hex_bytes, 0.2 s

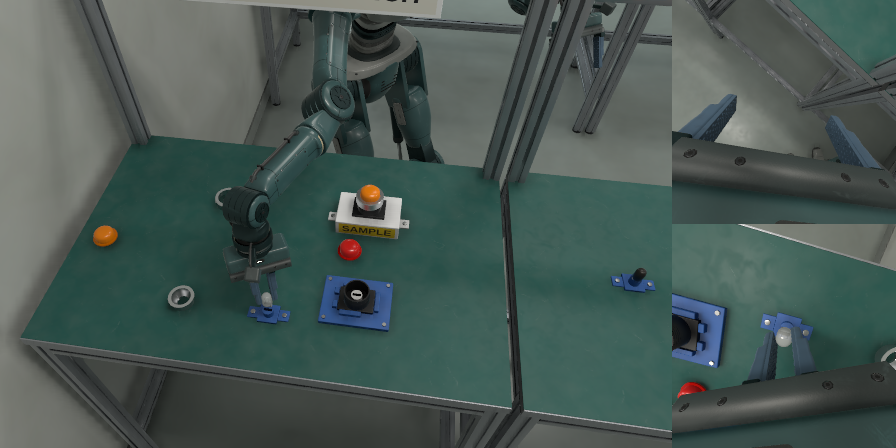R -141 870 535, 7 98 -21, -94 -1 -33, 19. L 596 794 1142, 18 85 -49, -94 0 -35, 110. Base. Camera 943, -1 78 63, 100 1 0

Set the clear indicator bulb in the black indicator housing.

86F70F707800800800DDE800800800800800800000800800800
